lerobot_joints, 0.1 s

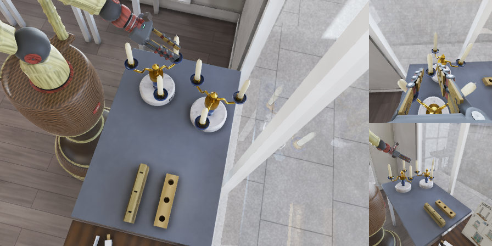R joints -40 -46 70 108 82 -25 116, 493 232 332, 82 13 -55, 17 -99 1, 39. Torso joints 253. Camera 762 -411 1247, -11 38 -92, 92 39 5
{"j1.pos": -39.6, "j2.pos": -46.4, "j3.pos": 70.0, "j4.pos": 107.7, "j5.pos": 81.6, "j6.pos": -25.3, "j7.pos": 116.4, "grip.pos": 30, "t1.pos": 252.9}

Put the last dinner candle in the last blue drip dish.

{"j1.pos": -39.8, "j2.pos": -46.0, "j3.pos": 69.0, "j4.pos": 108.2, "j5.pos": 82.4, "j6.pos": -25.5, "j7.pos": 115.8, "grip.pos": 30, "t1.pos": 252.9}
